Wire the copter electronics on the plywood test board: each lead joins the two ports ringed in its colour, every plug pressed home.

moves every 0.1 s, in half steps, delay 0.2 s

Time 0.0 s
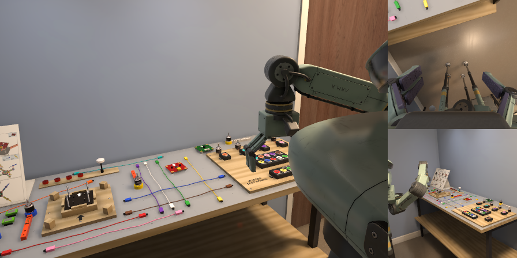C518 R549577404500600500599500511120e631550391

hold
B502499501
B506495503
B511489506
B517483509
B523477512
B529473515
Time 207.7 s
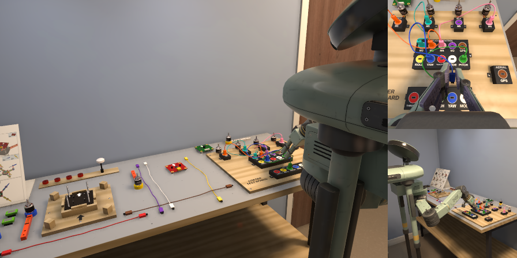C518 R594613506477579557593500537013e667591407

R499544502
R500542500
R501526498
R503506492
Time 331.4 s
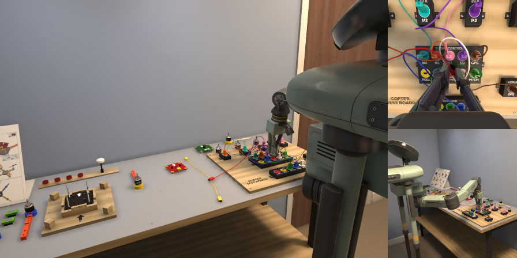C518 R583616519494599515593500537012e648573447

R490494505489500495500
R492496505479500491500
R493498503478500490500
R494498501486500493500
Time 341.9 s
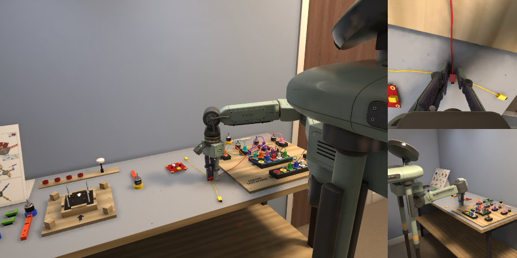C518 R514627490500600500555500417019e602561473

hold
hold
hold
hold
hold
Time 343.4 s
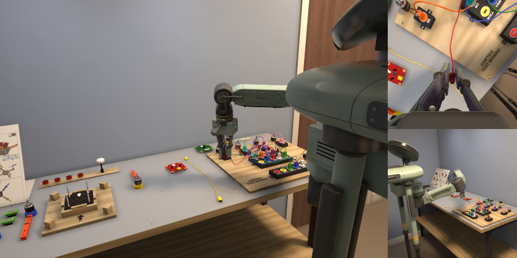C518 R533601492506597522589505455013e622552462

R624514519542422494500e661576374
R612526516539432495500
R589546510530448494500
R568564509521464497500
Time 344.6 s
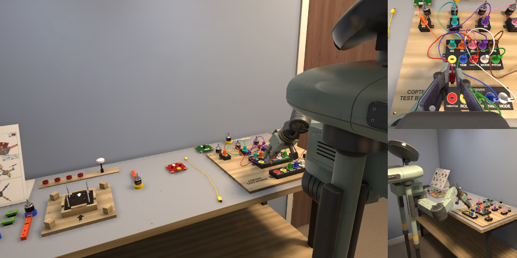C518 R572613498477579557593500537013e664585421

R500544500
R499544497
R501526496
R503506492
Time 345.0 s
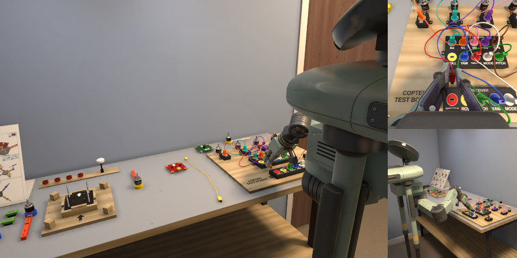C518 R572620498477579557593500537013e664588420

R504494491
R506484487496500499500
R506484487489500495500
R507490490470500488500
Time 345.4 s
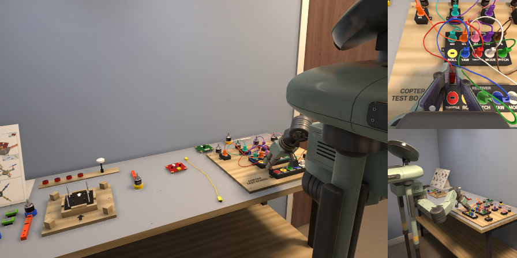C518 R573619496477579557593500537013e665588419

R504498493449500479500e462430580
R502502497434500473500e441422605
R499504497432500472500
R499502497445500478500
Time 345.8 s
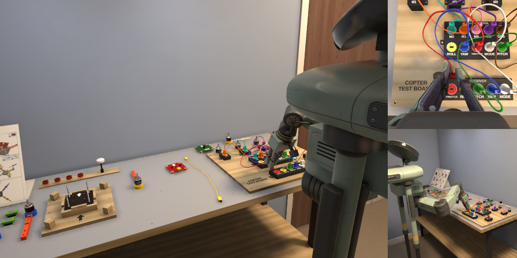C518 R574618494488595529593500537013e658575432

R498502499464500486500
R498502499481500492500
R500498500493500496493
R500488500500500500494
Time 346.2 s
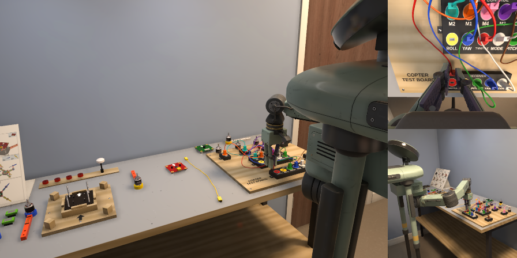C518 R574619494500600500593500537013e649568445

R499478502502500501494
R501476498
R503482492
R508488484
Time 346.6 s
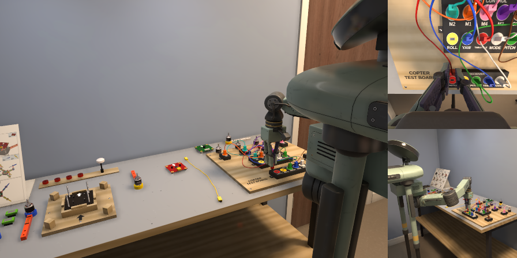C518 R573615494500600500593500537012e648567445

R509494479
R505498484
R504500491
hold
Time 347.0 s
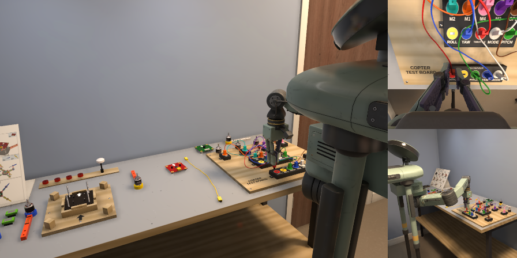C518 R575614491500600500593500537012e650566442

hold
R500500500
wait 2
R506502487502500501500
R508504477504500501500
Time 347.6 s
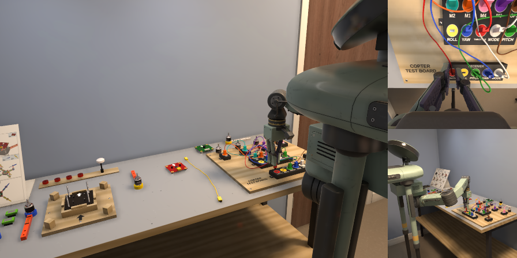C518 R575614490500600500593500537012e651566442

R508506481
R502508494502500501500
R499510502
R498510503
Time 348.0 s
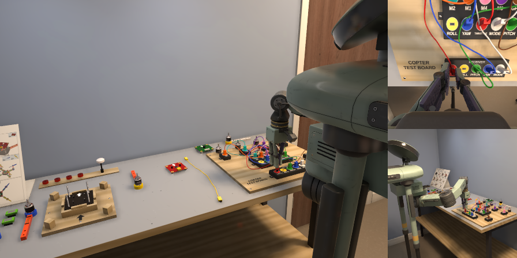C518 R576615487499600502593500537012e653567439

R499512502
R499518502
R501524503
R501524503
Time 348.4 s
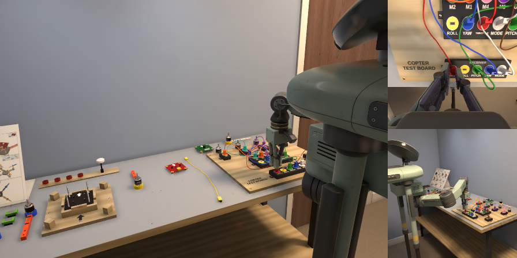C518 R576616487499600502593500537012e653568439

R499520502
hold
hold
R500512500
R500504500
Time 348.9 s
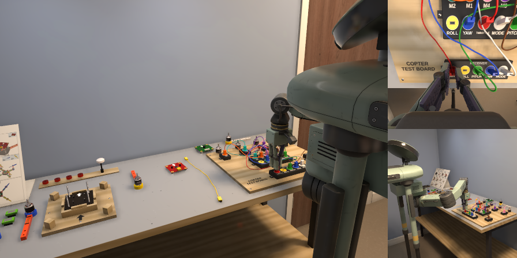C518 R576617487499600503593500537012e653568439

R500500500
hold
hold
R500498500
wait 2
R500498500500500500510
R500498500500500500507
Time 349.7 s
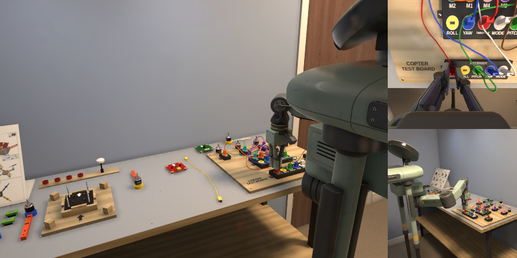C518 R576617487499600502593500537012e653568439

hold
hold
hold
hold
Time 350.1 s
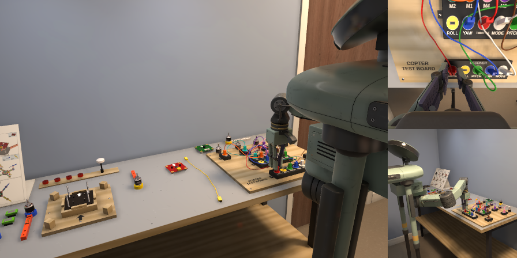C518 R576616487499600502593500537019e653568439

R500482500
R500458500
R492430497
R479416489500502500500
R444428473498506499500
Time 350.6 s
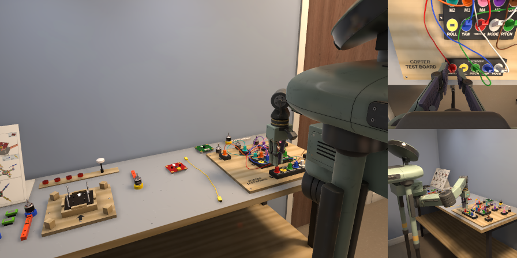C518 R576609487499600503593500537019e652564439

R410454458498508499500e449446538
R379478445497510501500e431444551
R368492438497512501500e421448556
R367510437497512501500e411480574
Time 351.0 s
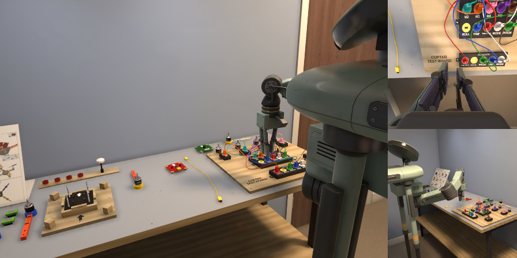C518 R560597479500600502595500532019e643553446

R375528442497512501500e406502578
R390552450499510502500e413510567
R404568454499508502500e417534565
R411576457499508502500e416546562
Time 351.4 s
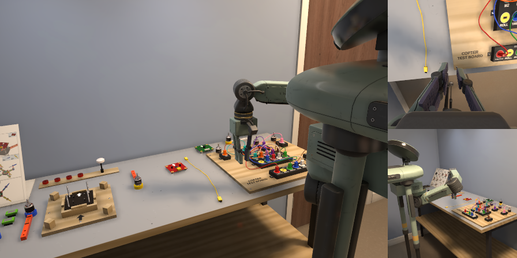C518 R534603467500600501597499524019e624550460

R415578461499508502500e417534551
R438558471
R458538480499504502500
R479520491
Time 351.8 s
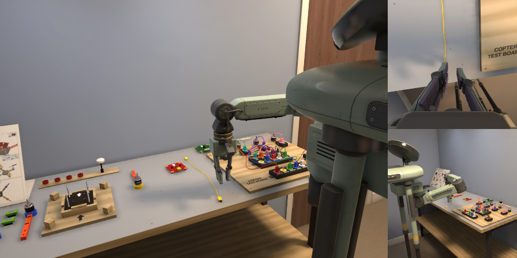C518 R518617459501600500598499520019e607556470

hold
hold
hold
R500500500
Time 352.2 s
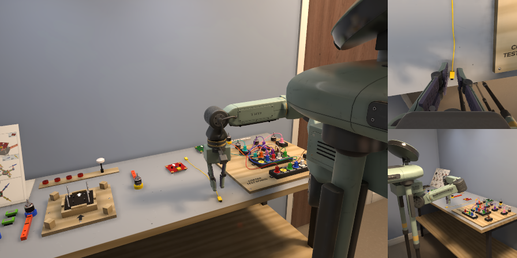C518 R515619458500600500598500518019e604557471

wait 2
R501516491500504500500
R502534482500506500500
R504540483500506500500
R504532491
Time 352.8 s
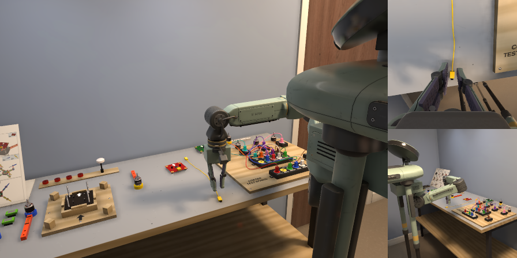C518 R515621457500600500599500517019e604558472

R502522497
R498514499
hold
R500502500
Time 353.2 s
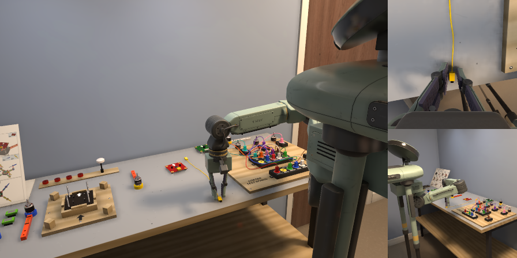C518 R516627455500600500599500515019e604560472

hold
R502500501500500500491
R500500500
hold
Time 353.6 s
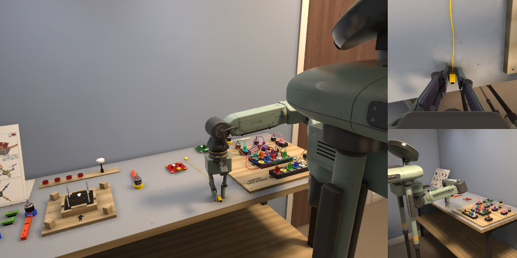C518 R516628455500600500599500515019e604560472

hold
hold
hold
R500484500
R500464500
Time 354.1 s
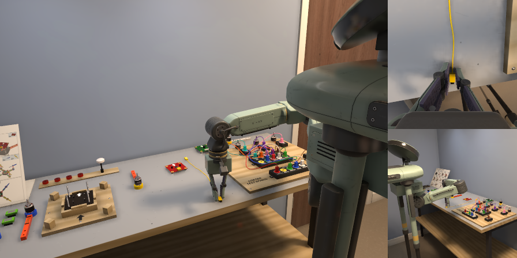C518 R516628455500600500599500515013e604560472

R500430500503502502500
R499402502507504507500
R499376502515508514500e523478484
R499362502520512520500e526478481
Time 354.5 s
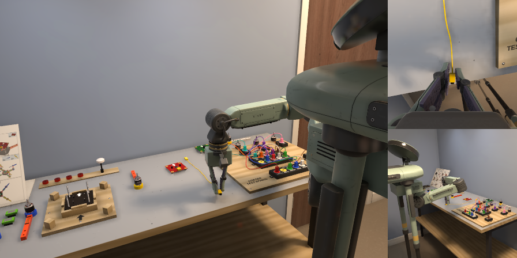C518 R515615455498600502599502514013e606554470

R498354503523516527500
R498352503525516528500
R494350501524516530500e520458470
R491350503521518530500e503474485
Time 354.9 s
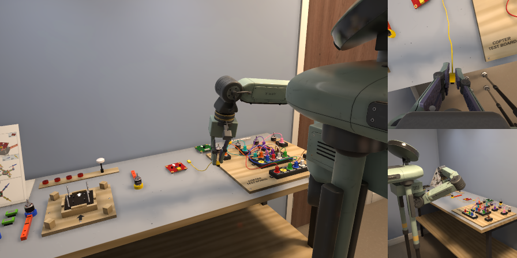C518 R515585456481596519598518506013e612547464

R487348506519520534500e497472486
R484350506518520535500e498460477
R481348507518522535500
R477360509513522535500e490454472
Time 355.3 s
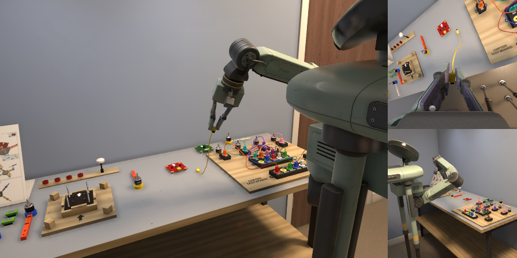C518 R513554457464586535592540497013e613540460

R460386514503530540500e464474496
R439428520486540543500e438496522
R416478526467552543500e424506532
R412520533457558541500e419524540
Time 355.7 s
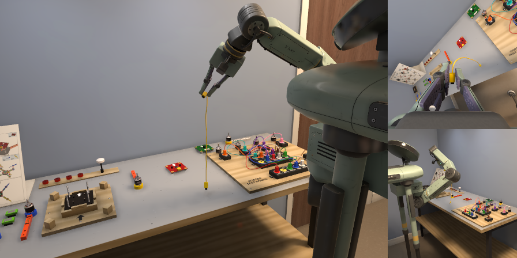C518 R505531459451574545576562479013e606534459

R450550539464550526500e454538537
R505566544476536511500e502542525
R562574548489522495500e553546513
R598580547498512484500e587542499
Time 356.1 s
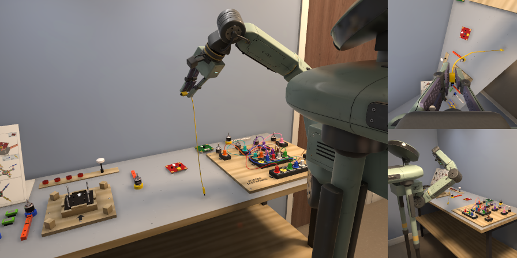C518 R495539467453576544550564442013e597540465

R613584547504504479500e599544488
R613588547507500474500
R610594548508490469500
R608598547511482464500e597546465
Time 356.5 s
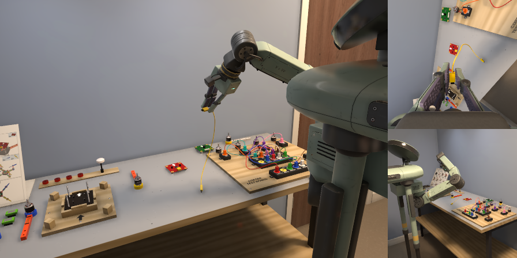C518 R517556476465581547555559440013e616550464

R603600543512474463500e596544455
R604602542513472461500
R600602541511468462500
R600598541511464462500
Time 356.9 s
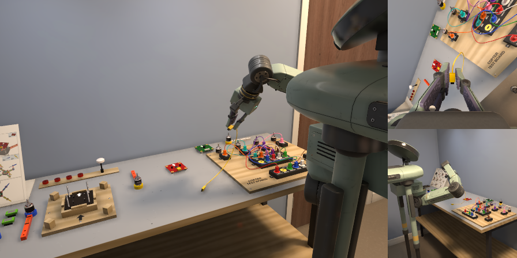C518 R539577486478584550577547456013e635562457

R597586537513454461500
R597574535518442462500
R594564532521430461500
R590558527523424460500
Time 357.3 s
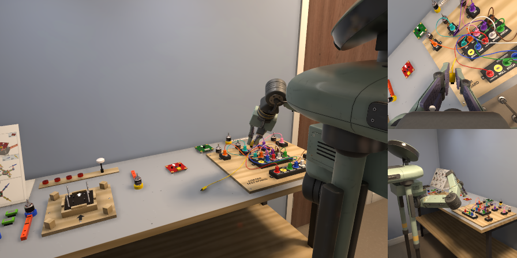C518 R559595494484584553596526488013e651578445

R568558520521436468500
R549562513517454478500
R526556507510474488500
R509538501506490494500
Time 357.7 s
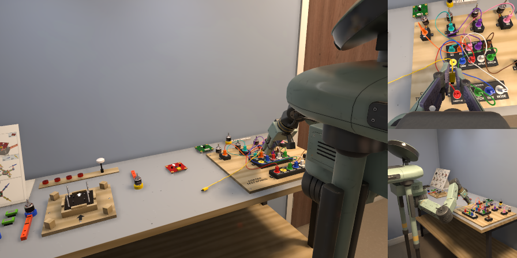C518 R574608498477580556594503533013e661595427

R500520500
hold
hold
R500500500
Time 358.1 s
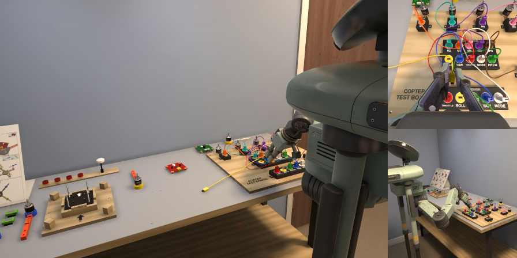C518 R575613498477579557593500538013e662599423

hold
hold
hold
hold
